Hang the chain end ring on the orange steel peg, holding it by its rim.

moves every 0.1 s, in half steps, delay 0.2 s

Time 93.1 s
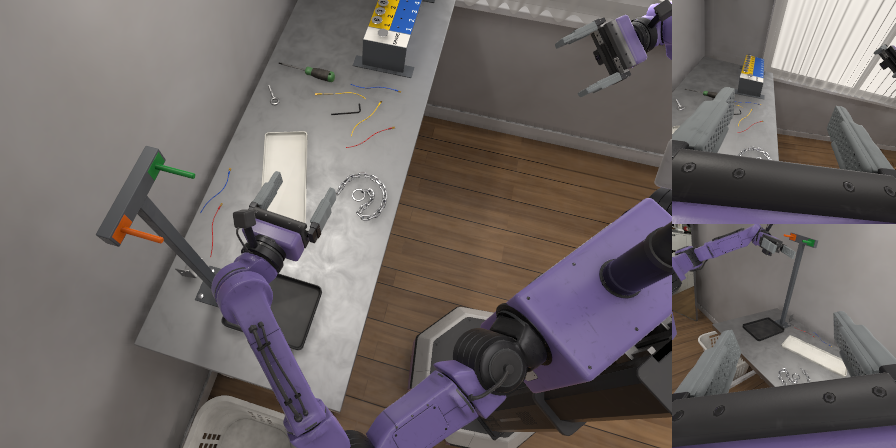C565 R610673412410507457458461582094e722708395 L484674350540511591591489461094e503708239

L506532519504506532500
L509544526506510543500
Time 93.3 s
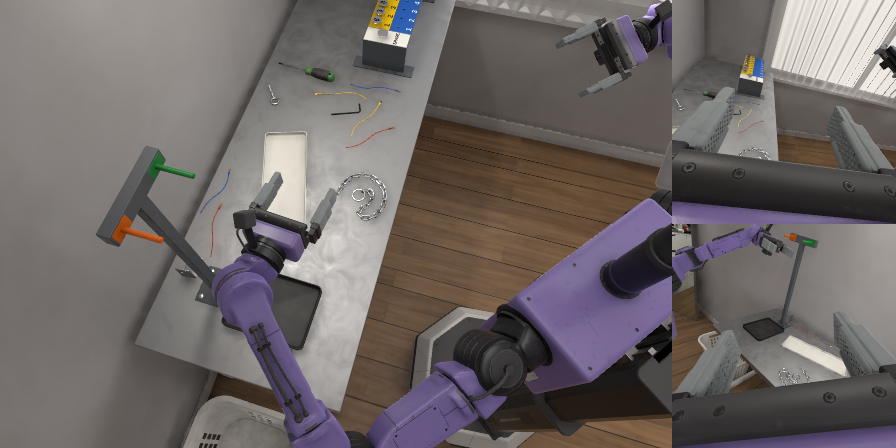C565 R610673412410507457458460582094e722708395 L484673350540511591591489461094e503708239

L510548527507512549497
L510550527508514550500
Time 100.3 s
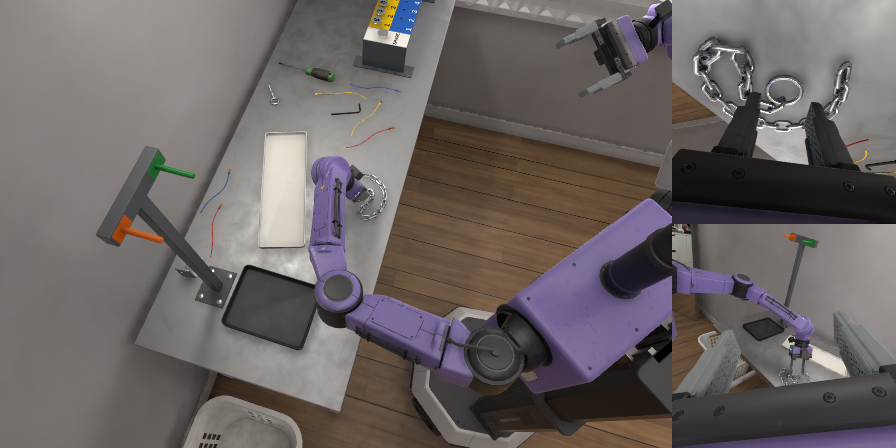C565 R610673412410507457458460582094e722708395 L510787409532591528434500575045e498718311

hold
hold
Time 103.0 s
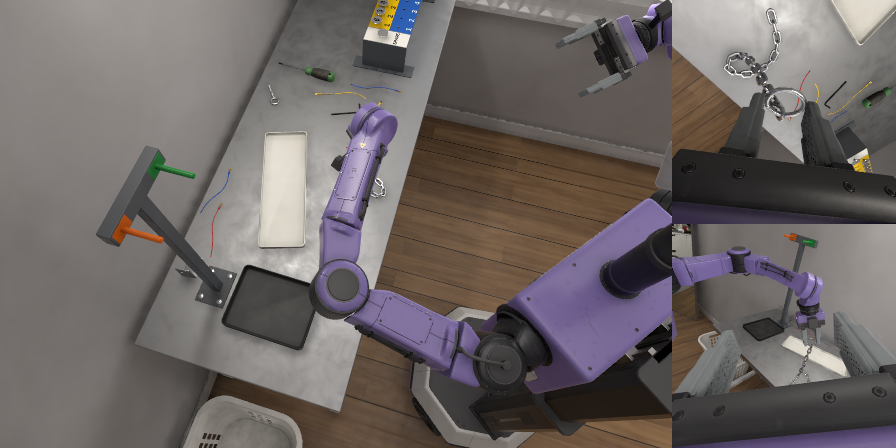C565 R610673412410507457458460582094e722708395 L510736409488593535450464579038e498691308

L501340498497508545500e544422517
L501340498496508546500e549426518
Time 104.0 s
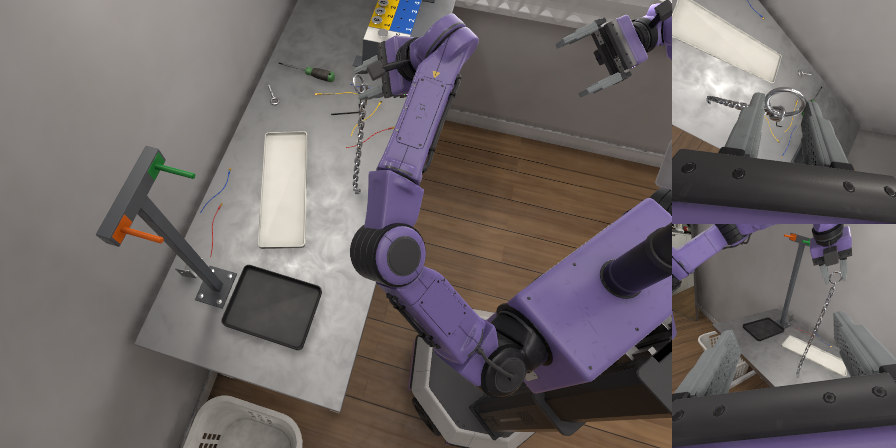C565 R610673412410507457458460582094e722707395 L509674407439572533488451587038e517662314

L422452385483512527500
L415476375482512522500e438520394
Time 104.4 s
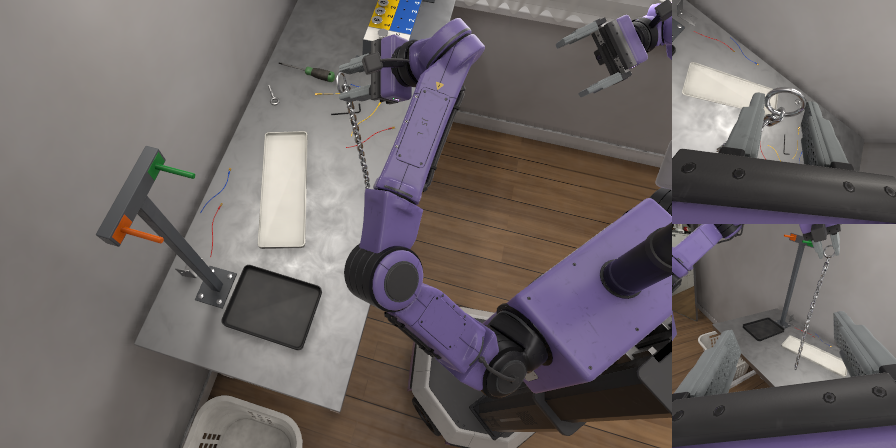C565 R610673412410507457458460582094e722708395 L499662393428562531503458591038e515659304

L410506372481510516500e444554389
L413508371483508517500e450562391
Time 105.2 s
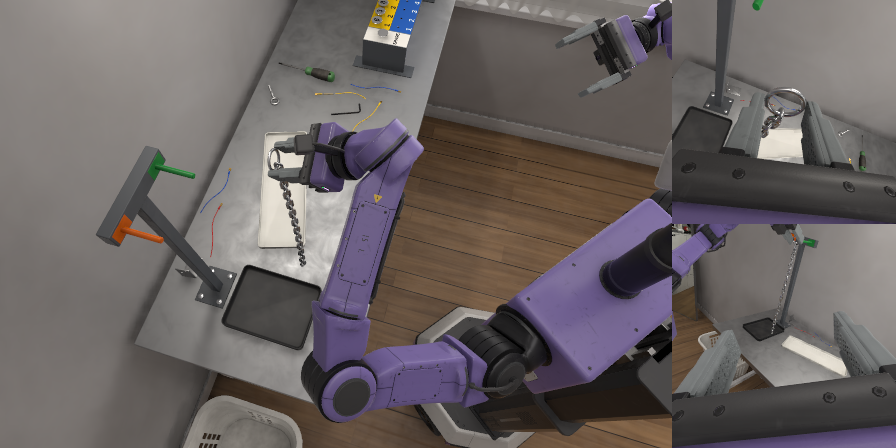C565 R610673412410507457458460582094e722708395 L471662352420553529520478595038e498677270

L410506372480508518500
L409506376479508519500
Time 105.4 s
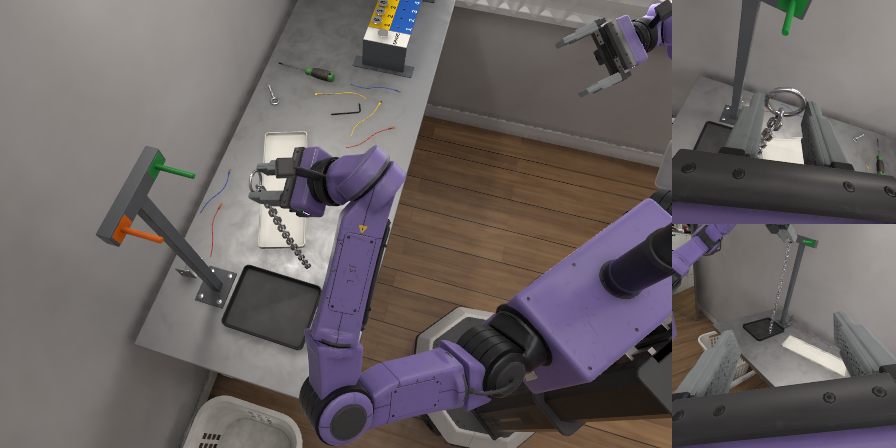C565 R610673412410507457458460582094e722708395 L464663342419551528523483596038e497683262

L412506393480506518500
L415508412485506514500
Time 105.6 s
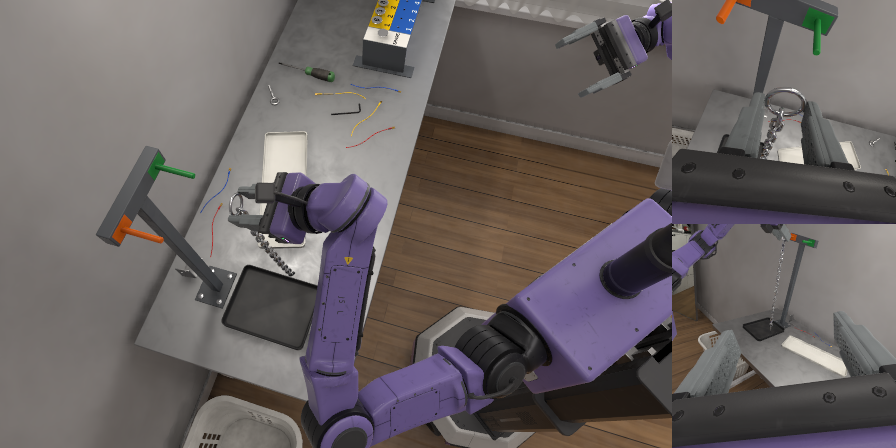C565 R610673412410507457458460582094e722708395 L457663332417549528526490596038e497690255

L421510441490504510500
L430510464
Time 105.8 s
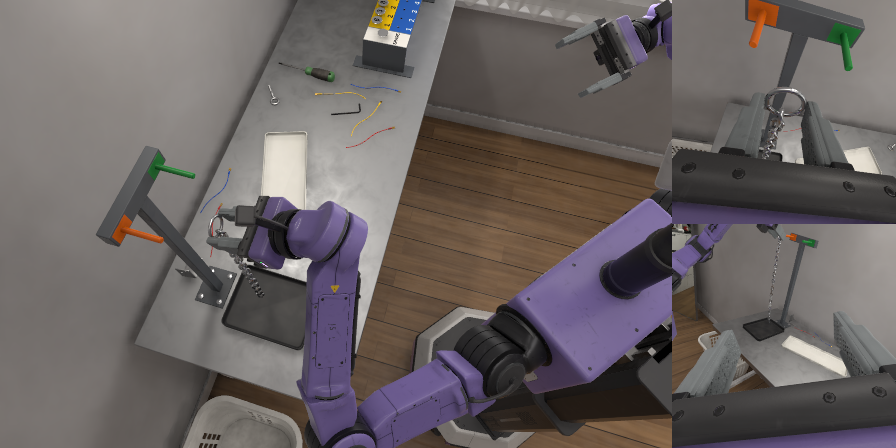C565 R610673412410507457458460582094e722708395 L449664323416547527528496596038e498696250

L451508482498500503500
hold
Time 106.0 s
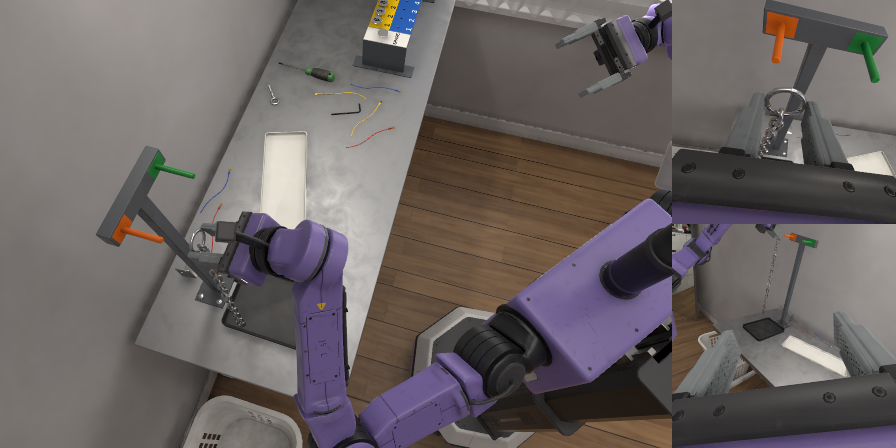C565 R610673412410507457458460582094e722708395 L443665319415545526529499596038e499700247

hold
hold
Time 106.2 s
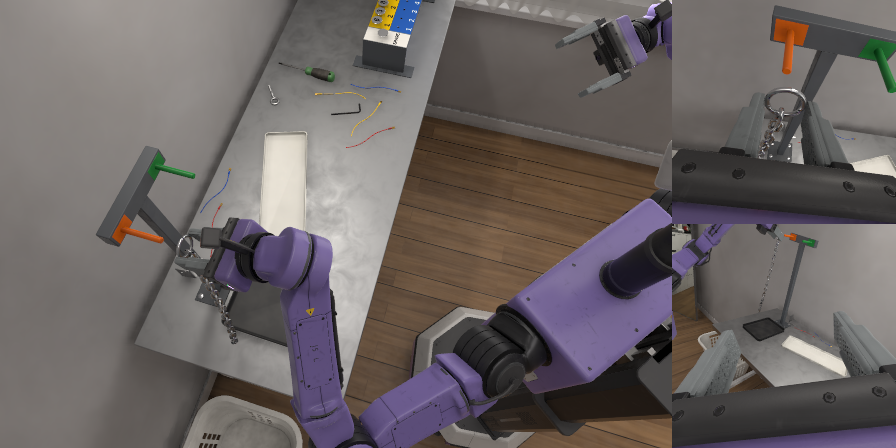C565 R610673412410507457458460582094e722708395 L439666317415545526529500596038e500701246

hold
hold
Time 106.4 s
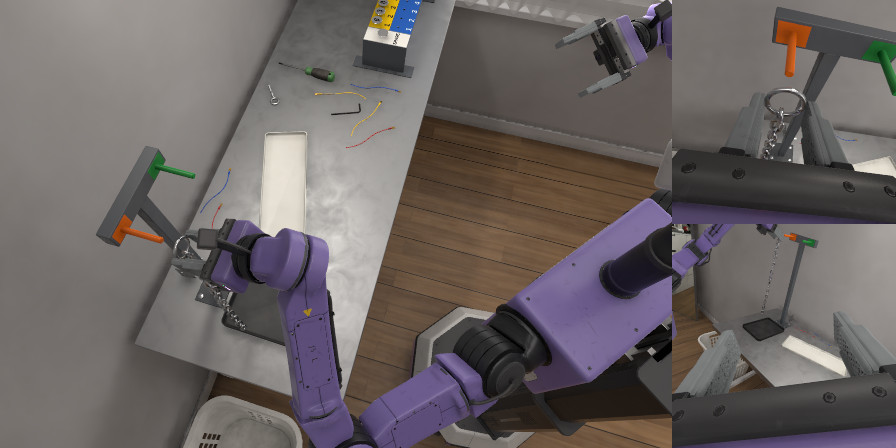C565 R610673412410507457458460582094e722708395 L438666317414545526529500596038e500701246

hold
hold
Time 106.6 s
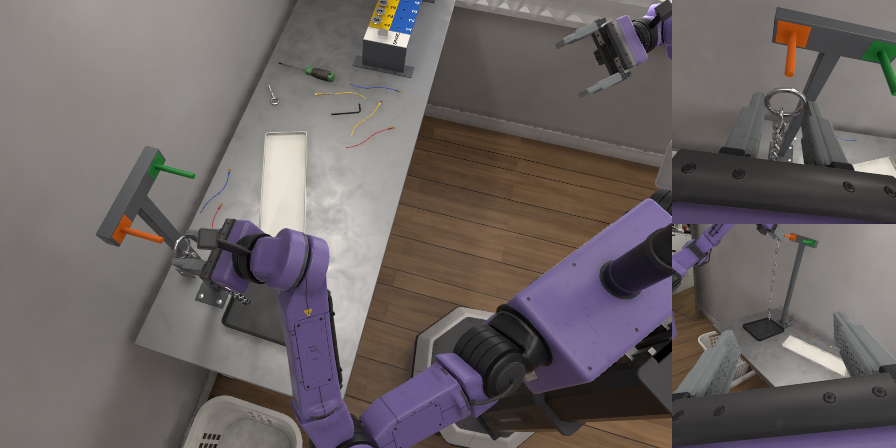C565 R610673412410507457458460582094e722708395 L438666317414545526529500596038e500701246

hold
hold
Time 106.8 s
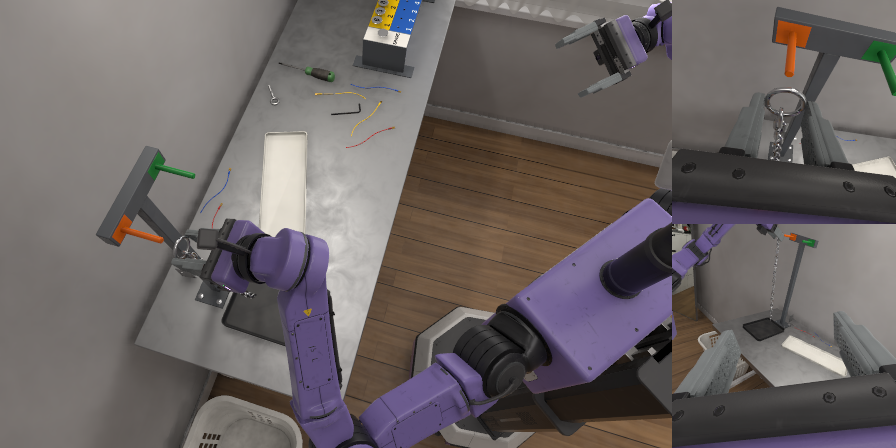C565 R610673412410507457458460582094e722708395 L438666317414545526529500596038e500701246

hold
hold
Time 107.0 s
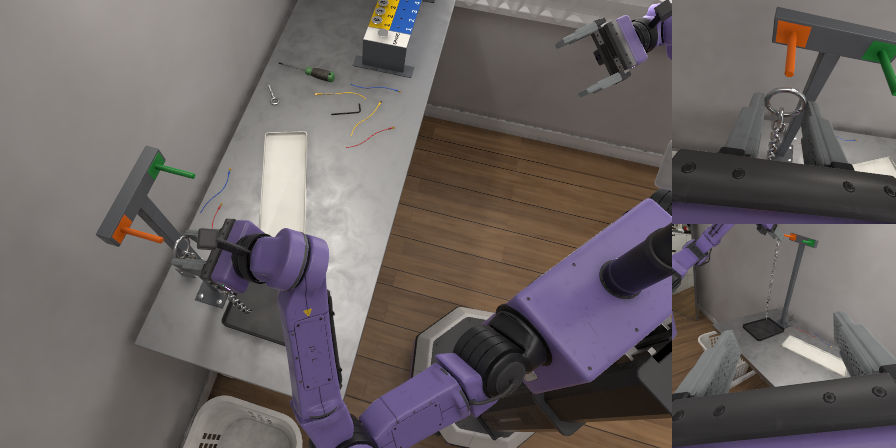C565 R610673412410507457458460582094e722708395 L438666317414545526529500596038e500701246

hold
hold
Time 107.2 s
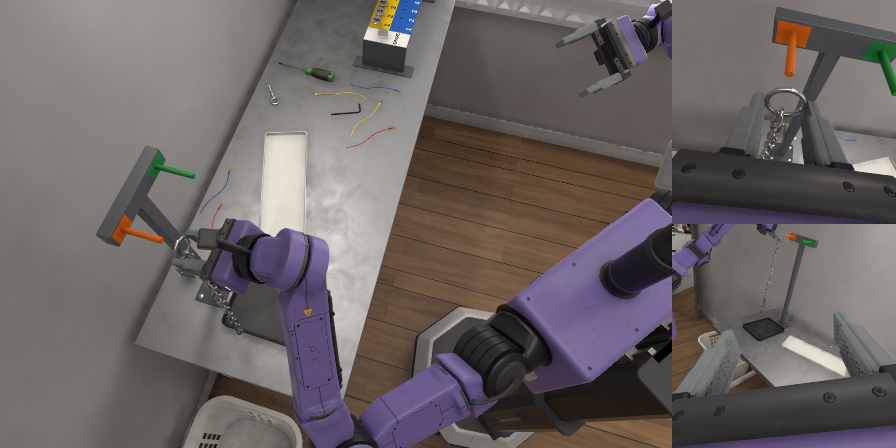C565 R610673412410507457458460582094e722708395 L438666317414545526529500596038e500701246

hold
hold
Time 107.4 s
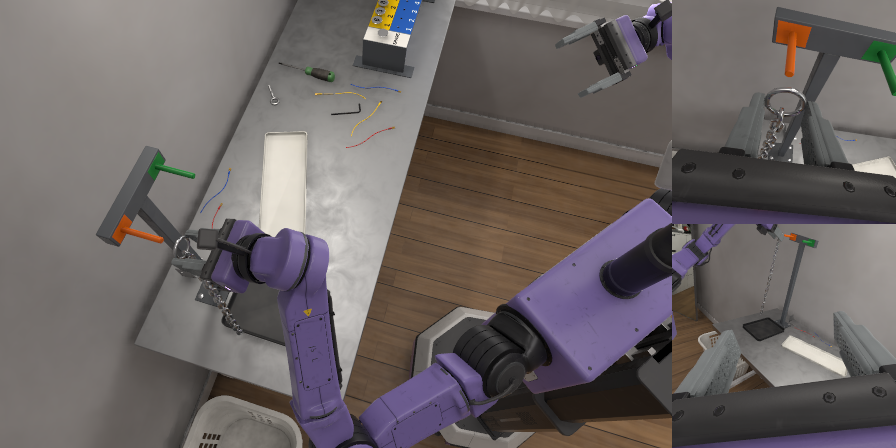C565 R610673412410507457458460582094e722708395 L438666317414545526529500596038e500701246

hold
L500498500
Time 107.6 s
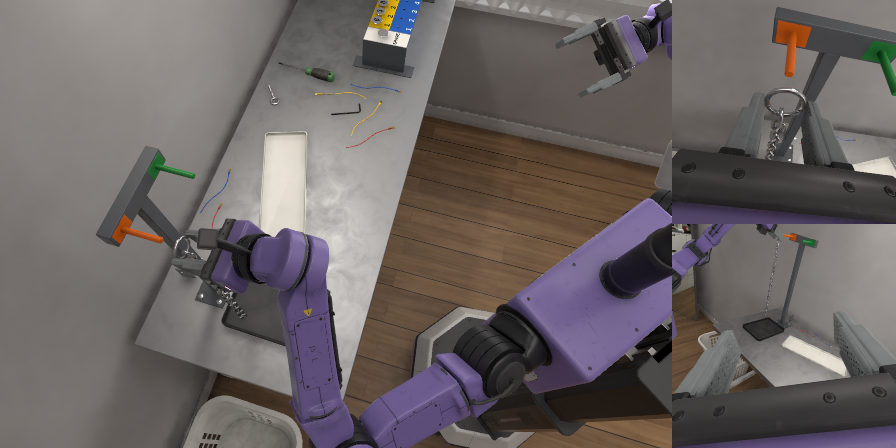C565 R610673412410507457458460582094e722708395 L438666317414545526529500596038e500701246

hold
hold
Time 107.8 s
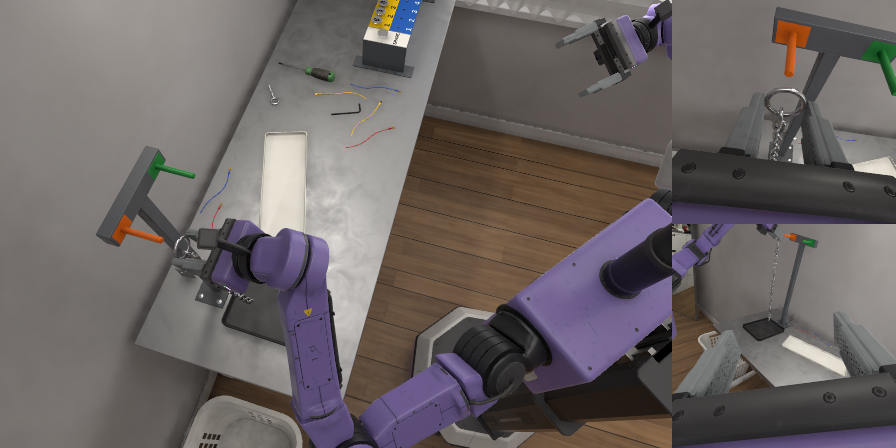C565 R610673412410507457458460582094e722708395 L438666317414545526529500596038e500701246

hold
hold
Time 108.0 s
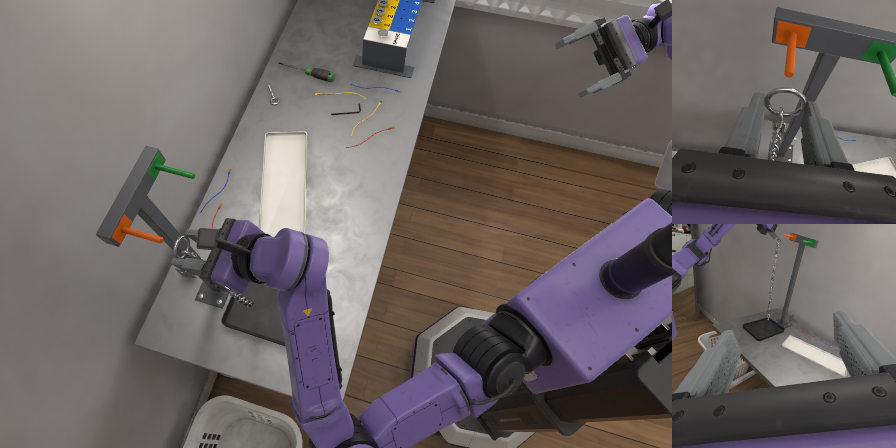C565 R610673412410507457458460582094e722708395 L438666317414545526529500596038e500701246

hold
hold
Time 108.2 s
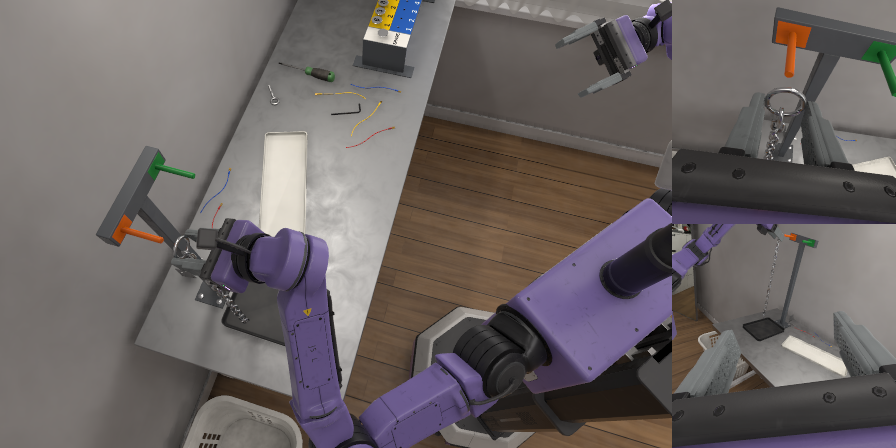C565 R610673412410507457458460582094e722708395 L438666317414545526529500596038e500701246

hold
hold
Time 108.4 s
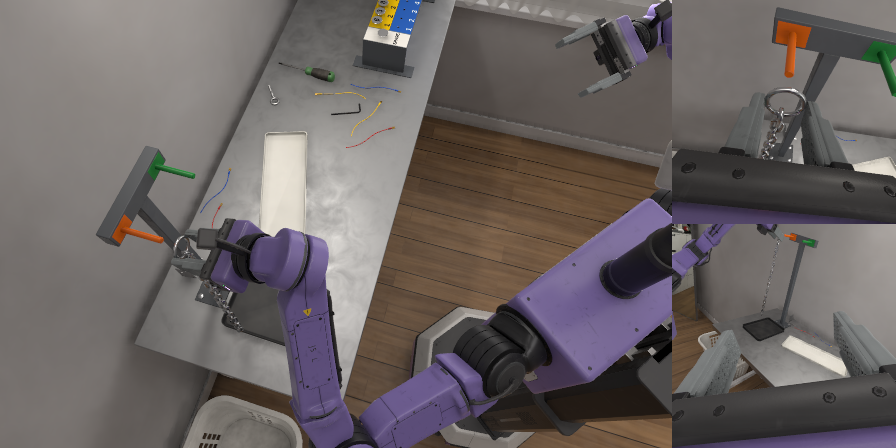C565 R610673412410507457458460582094e722708395 L438666317414545526529500596038e500701246

hold
hold
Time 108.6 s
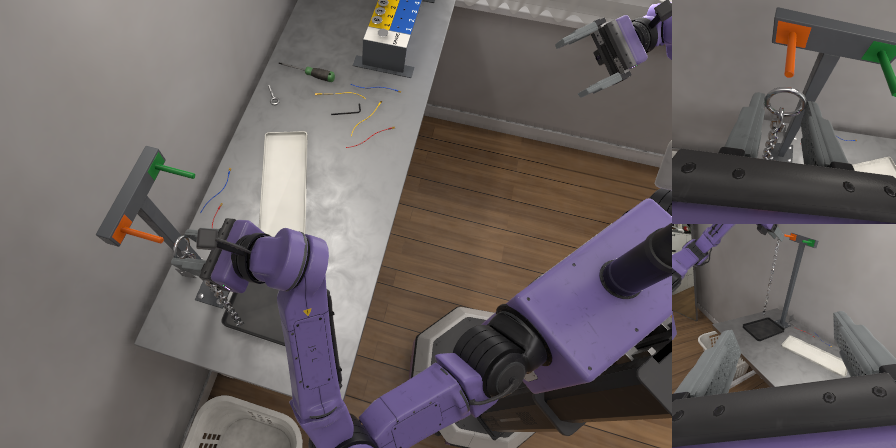C565 R610673412410507457458460582094e722708395 L438666317414545526529500596038e500701246

hold
hold
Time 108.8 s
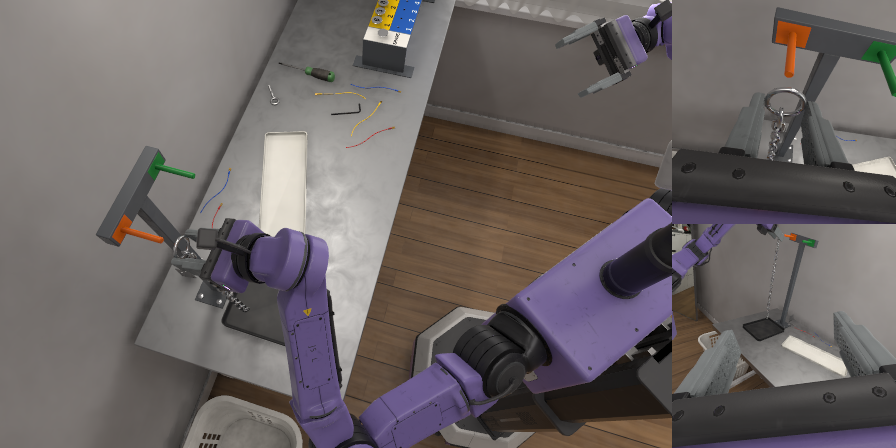C565 R610673412410507457458460582094e722708395 L438666317414545526529500596038e500701246

hold
hold
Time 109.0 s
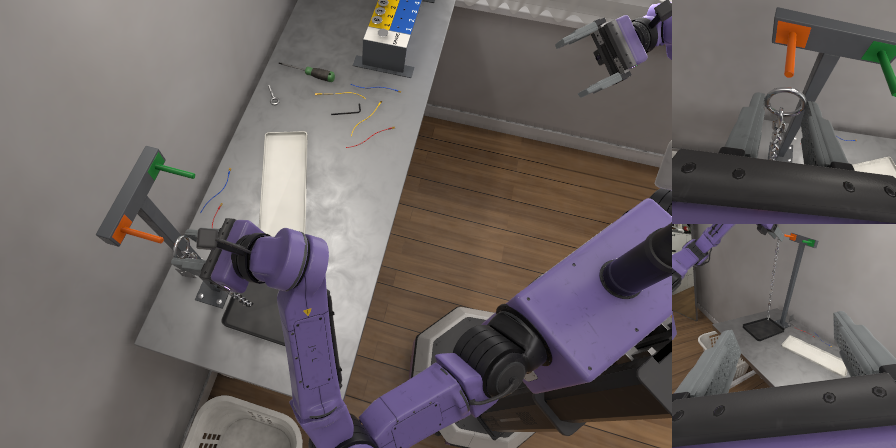C565 R610673412410507457458460582094e722708395 L438666317414545526529500596038e500701246

hold
hold
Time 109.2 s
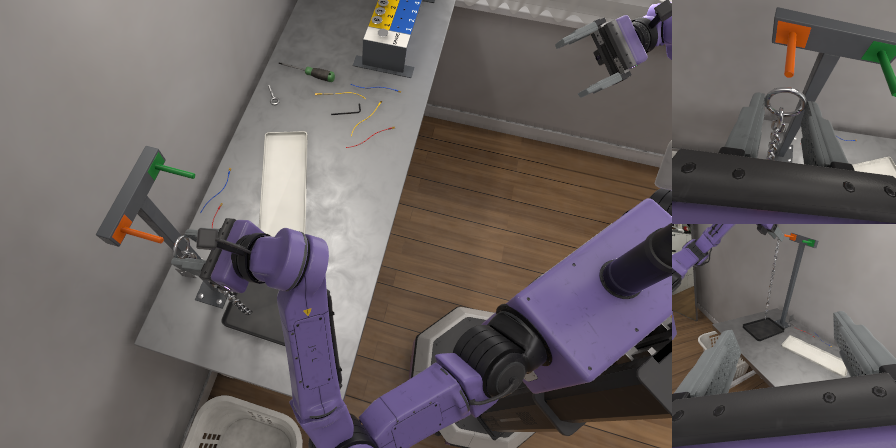C565 R610673412410507457458460582094e722708395 L438666317414545526529500596038e500701246

hold
hold
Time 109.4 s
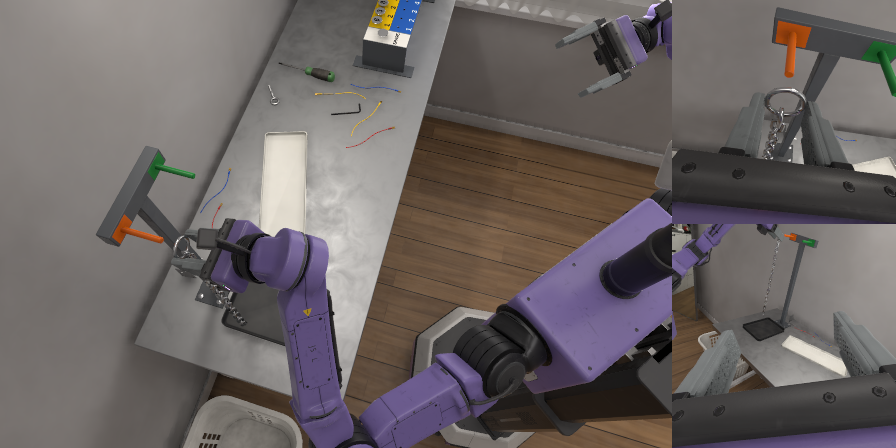C565 R610673412410507457458460582094e722708395 L438666317414545526529500596038e500701246

hold
hold
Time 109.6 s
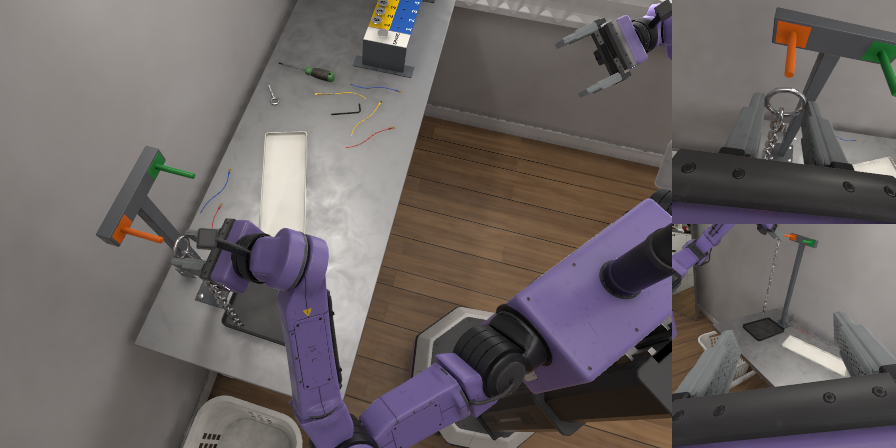C565 R610673412410507457458460582094e722708395 L438666317414545526529500596038e500701246

hold
hold
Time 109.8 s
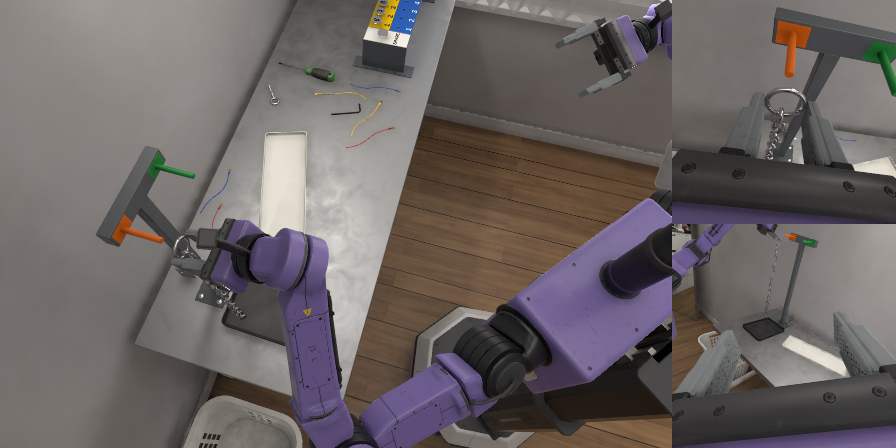C565 R610673412410507457458460582094e722708395 L438666317414545526529500596038e500701246

hold
hold
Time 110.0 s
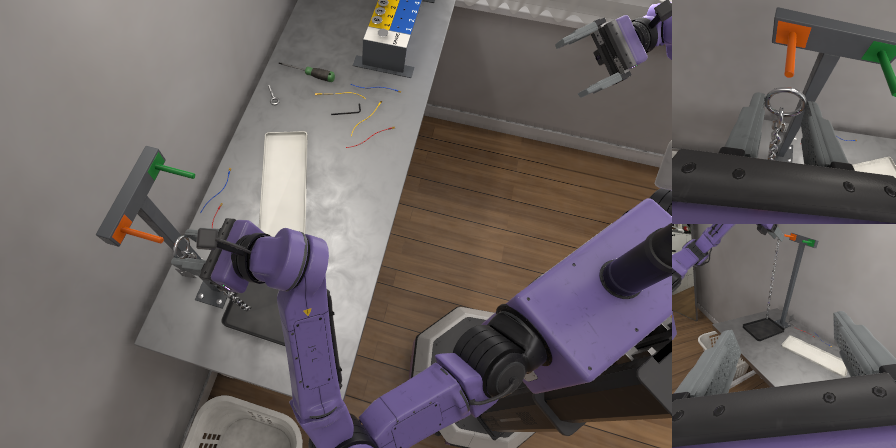C565 R610673412410507457458460582094e722708395 L438666317414545526529500596038e500701246

hold
hold
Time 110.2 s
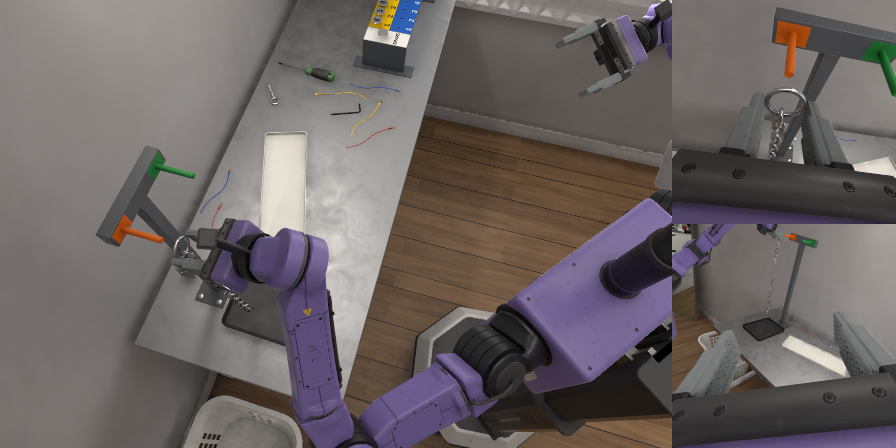C565 R610673412410507457458460582094e722708395 L438666317414545526529500596038e500701246

hold
hold
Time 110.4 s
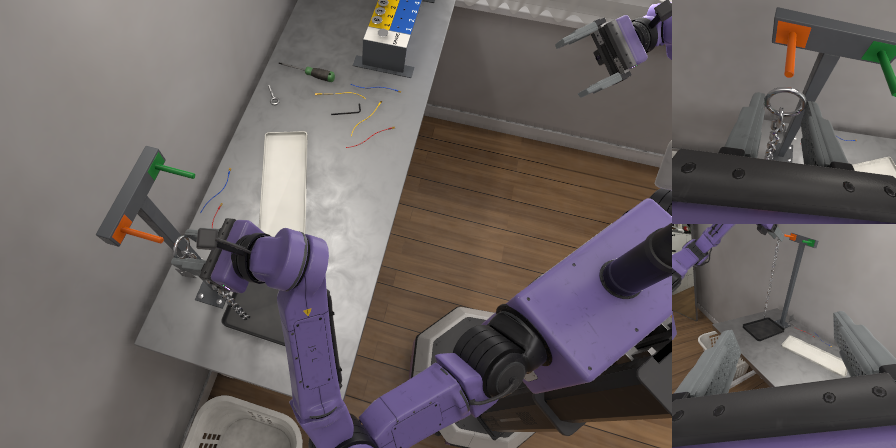C565 R610673412410507457458460582094e722708395 L438666317414545526529500596038e500701246

hold
hold
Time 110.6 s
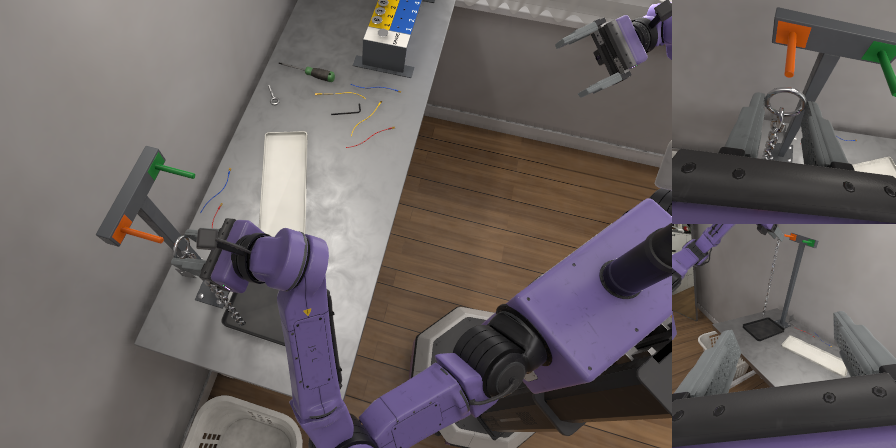C565 R610673412410507457458460582094e722708395 L438666317414545526529500596038e500701246

L488496506
L476494510
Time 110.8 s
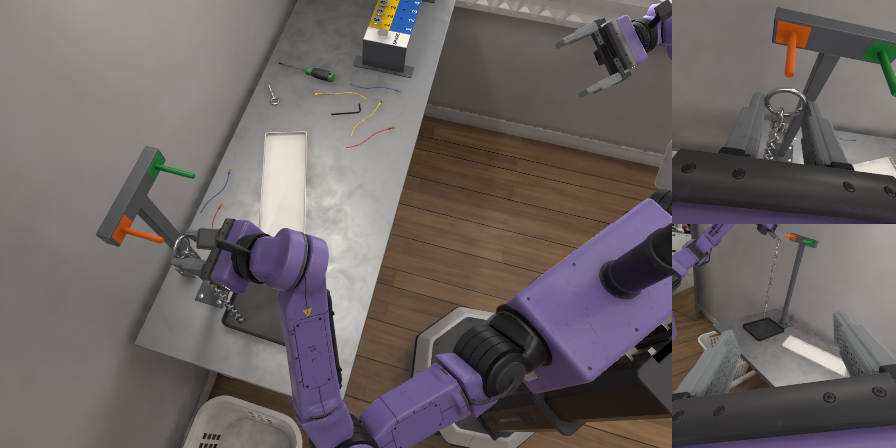C565 R610673412410507457458460582094e722708395 L438666317414545526529500596038e500701246

L463496513
L456496513
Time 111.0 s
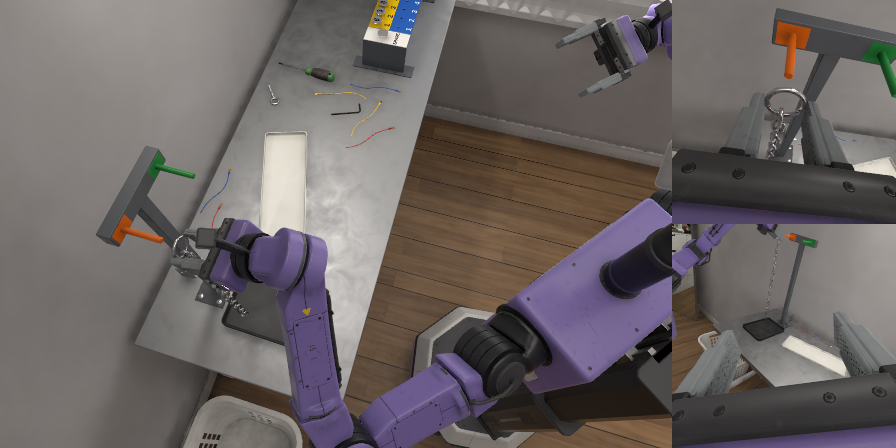C565 R610673412410507457458460582094e722708395 L437666317415545526529500596038e500701246

L456498513
L456498513
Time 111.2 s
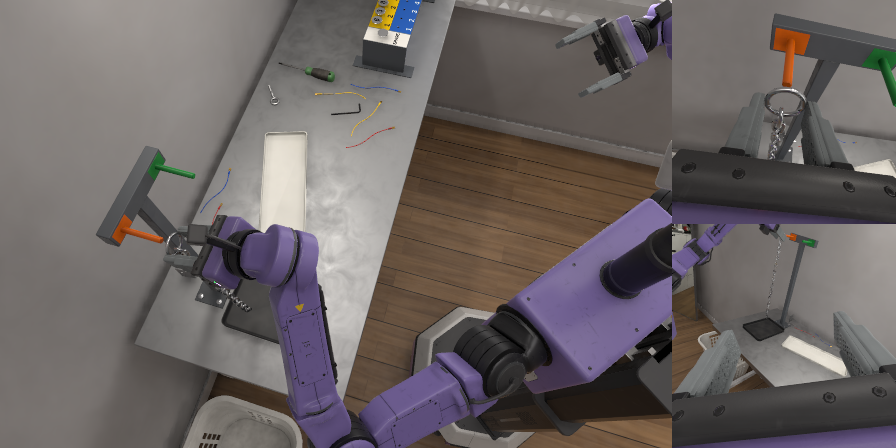C565 R610673412410507457458460582094e722708395 L434666319415545526529500596038e499700247

L457498511
L456498513
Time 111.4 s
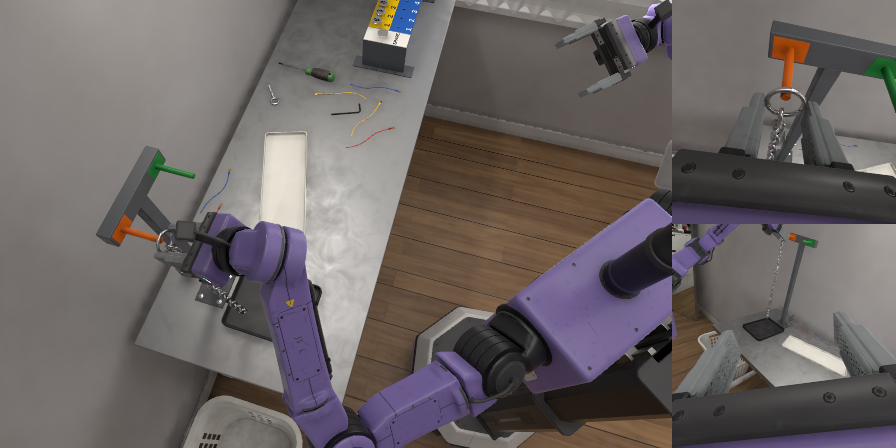C565 R610673412410507457458460582094e722708395 L430666320415545526529500596038e499699248

L456502513
L456504513
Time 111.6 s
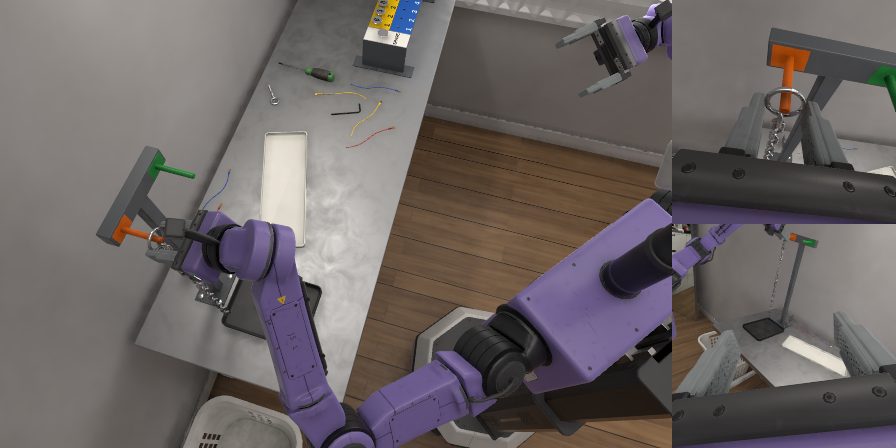C565 R610673412410507457458460582094e722708395 L427665321415545526529500596038e498698249

L459508513
L460508511
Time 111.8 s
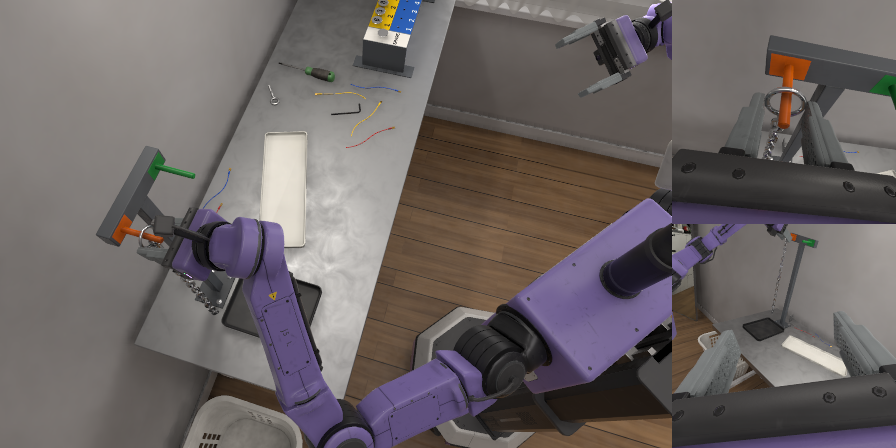C565 R610673412410507457458460582094e722708395 L423666322415545526529500596038e498697250

L473506507
hold
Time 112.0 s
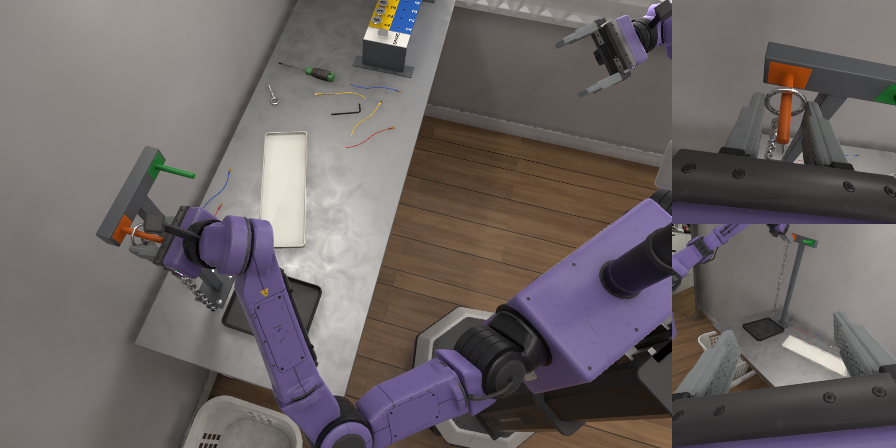C565 R610673412410507457458460582094e722708395 L420667323415545526529500596038e497696252

hold
hold
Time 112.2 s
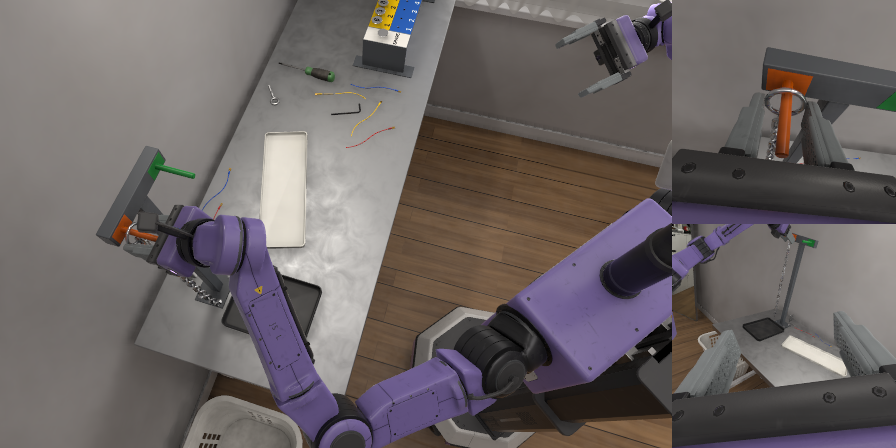C565 R610673412410507457458460582094e722708395 L418667323414544526529500596038e497695252

L497502500
hold
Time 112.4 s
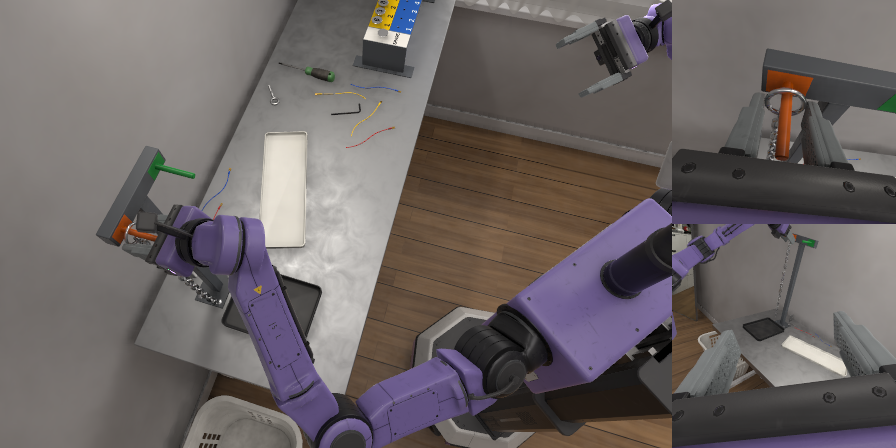C565 R610673412410507457458460582094e722708395 L417667323414544526529500596038e497695253

hold
hold
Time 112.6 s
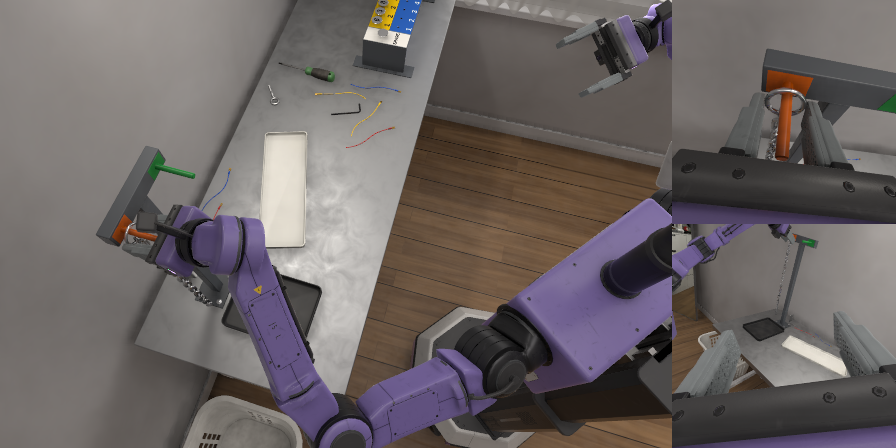C565 R610673412410507457458460582094e722708395 L417667323414544526529500596038e497695253

hold
hold
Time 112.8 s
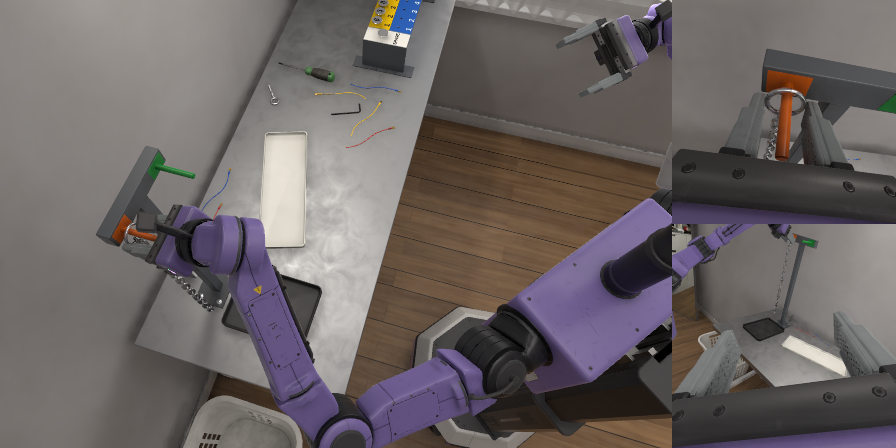C565 R610673412410507457458460582094e722708395 L417667324414544526529500596038e497695253

L497504500500500500519
hold
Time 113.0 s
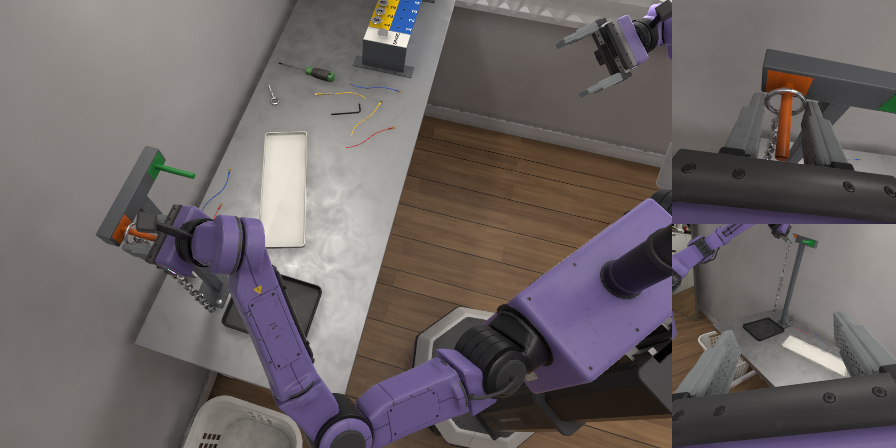C565 R610673412410507457458460582094e722708395 L417667324414544526529500596038e497695253

hold
L500500500
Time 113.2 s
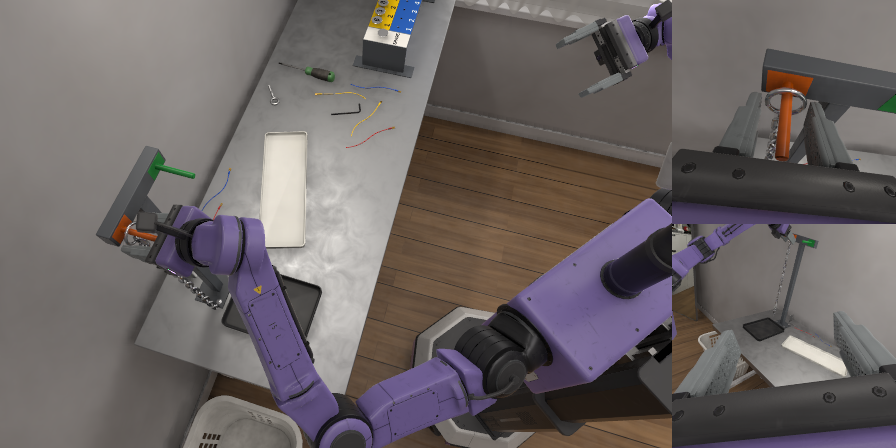C565 R610673412410507457458460582094e722708395 L417667324414544526529500596057e497695253

L506498499
L525496493
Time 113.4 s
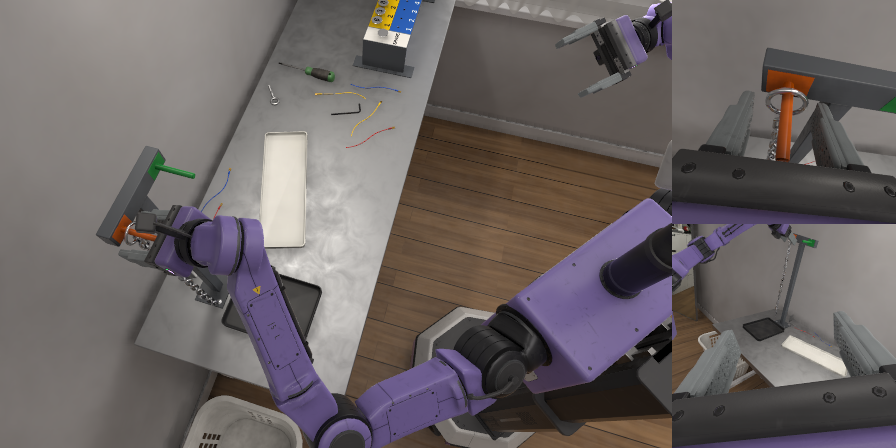C565 R610673412410507457458460582094e722708395 L417668324414544526529500596057e497695253

L548494485
L579482475
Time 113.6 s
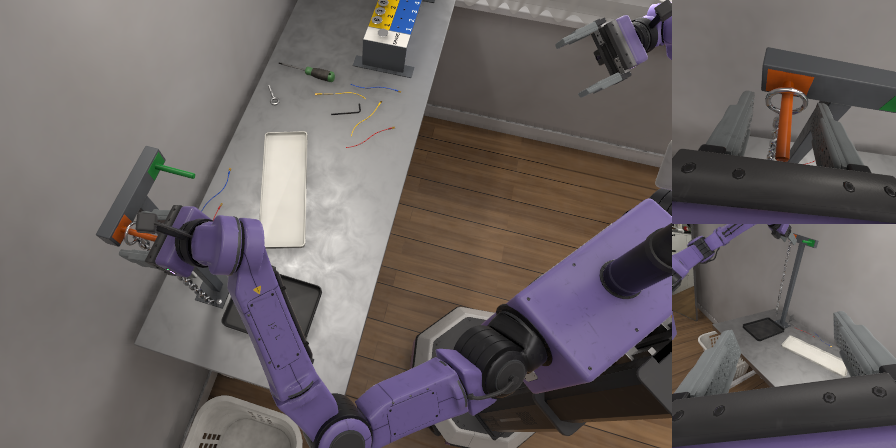C565 R610673412410507457458460582094e722708395 L417667324414544526529500596057e497695253

L604468468
L622456464
